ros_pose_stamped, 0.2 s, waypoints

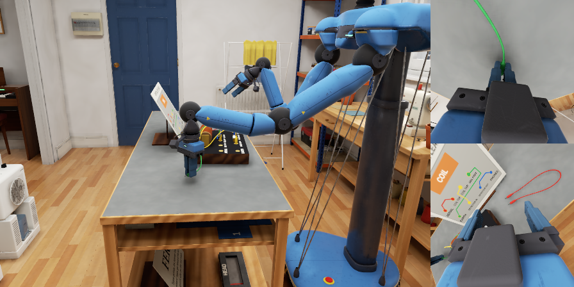R 526 -354 228, 72 -22 -66, -51 -81 -28, 94. L 697 259 33, 1 -1 -100, -70 72 -1, 10. Base. Camera 622 1337 493, -1 -95 -31, -100 1 1
right_pose: {position: {x: 0.5258, y: -0.3538, z: 0.2284}, orientation: {x: -0.859, y: 0.307, z: -0.409, w: 0.019}}
right_gripper: {position: 0.0940}
left_pose: {position: {x: 0.6968, y: 0.2587, z: 0.0332}, orientation: {x: -0.375, y: 0.927, z: -0.007, w: 0.003}}
left_gripper: {position: 0.0105}
base: {forward: 0.0000, left: 0.0000, turn_left: 0.000}

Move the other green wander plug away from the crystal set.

right_pose: {position: {x: 0.5253, y: -0.3537, z: 0.2287}, orientation: {x: -0.859, y: 0.307, z: -0.410, w: 0.019}}
left_pose: {position: {x: 0.6971, y: 0.2586, z: 0.0178}, orientation: {x: -0.376, y: 0.927, z: -0.001, w: 0.002}}
left_gripper: {position: 0.0000}
base: {forward: 0.0000, left: 0.0001, turn_left: 0.000}
